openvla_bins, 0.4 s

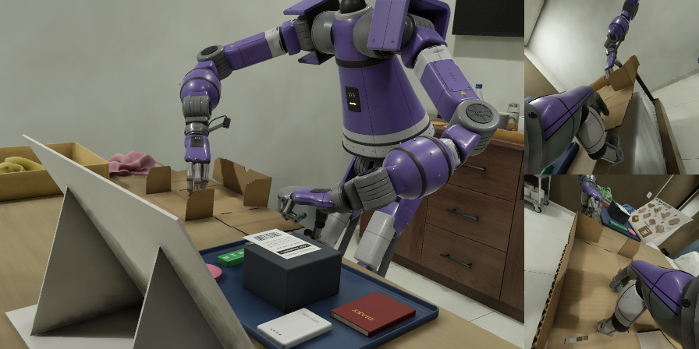R -158 36 1439, -5 97 24, 11 25 -96, 65, tips 15 6 124, 21 87 125, 4 85 125, -12 88 122. L 72 119 1214, -41 80 45, 74 58 -35, 26, tips 16 -19 106, 16 -75 107, 7 -43 74, -10 -40 66. Base. Camera 417, 4 -97 -25

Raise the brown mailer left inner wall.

128 128 128 128 128 128 170 128 128 128 128 128 128 128 128 128 128 128 128 119 129 142 128 128 128 70 128 128 128 128 128 128 128 128 128 128 128 128 128 128 128
